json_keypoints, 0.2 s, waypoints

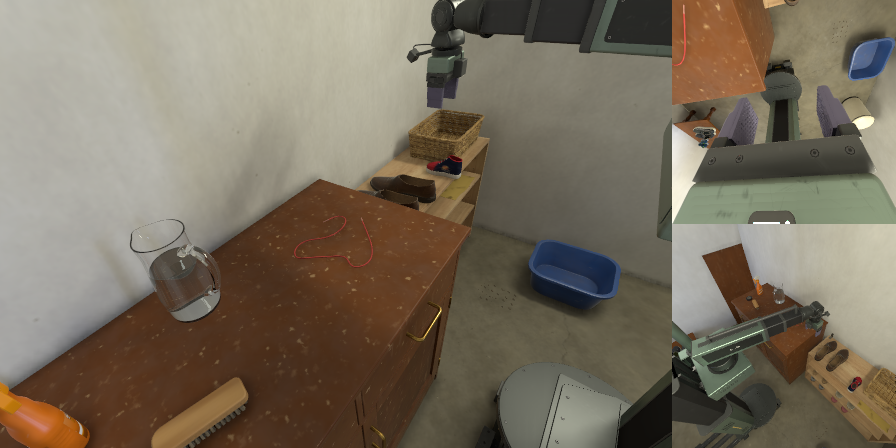R 588 -149 452, 0 1 -100, 0 -100 -1, 74. Camera 247 675 724, 55 -58 -61, -77 -62 -10
{"arm": {"points": [588.4, -149.7, 572.1, 588.2, -101.8, 452.4, 588.3, -195.8, 451.7]}}

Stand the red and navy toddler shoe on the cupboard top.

{"arm": {"points": [600.6, -201.4, 572.1, 600.6, -154.4, 452.1, 600.6, -248.4, 452.1]}}
